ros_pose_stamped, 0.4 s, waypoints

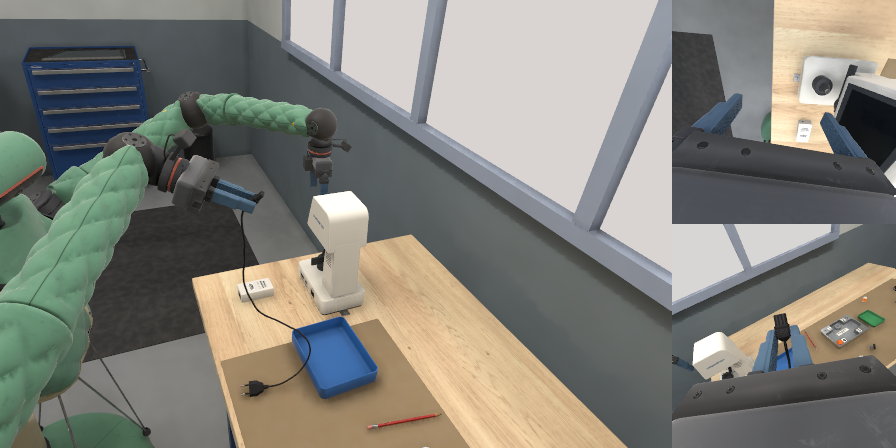R 588 -281 1337, 91 -24 -34, -26 -97 -1, 19. L 830 165 1105, 0 0 -100, 0 -100 0, 110. Camera 525 -1011 1747, 25 81 -53, 96 -26 7
right_pose: {position: {x: 0.5884, y: -0.2812, z: 1.3368}, orientation: {x: 0.812, y: -0.109, z: 0.568, w: 0.071}}
right_gripper: {position: 0.0189}
left_pose: {position: {x: 0.8302, y: 0.1655, z: 1.1049}, orientation: {x: -1.000, y: 0.000, z: 0.000, w: 0.002}}
left_gripper: {position: 0.1100}

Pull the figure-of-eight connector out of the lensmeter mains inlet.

right_pose: {position: {x: 0.5902, y: -0.2813, z: 1.3391}, orientation: {x: 0.813, y: -0.108, z: 0.567, w: 0.072}}
right_gripper: {position: 0.0005}
left_pose: {position: {x: 0.8301, y: 0.1657, z: 1.1049}, orientation: {x: -1.000, y: 0.000, z: 0.000, w: 0.001}}
